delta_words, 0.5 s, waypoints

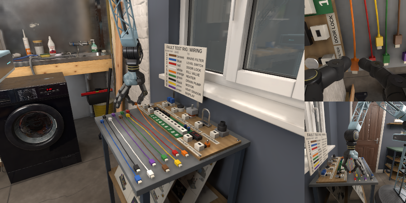R -102 374 975, 0 100 3, -95 1 -31, 12, tips 0 -20 176, 30 105 171, 0 16 178, -30 109 169. Base. Camera 447, -1 36 93, 100 2 0

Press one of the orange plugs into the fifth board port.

R right 18 up 10 away 9 tipaway 4 cw 21 tipleft 1 close 12t500504499i500500500m500495498r500498501 B500500500
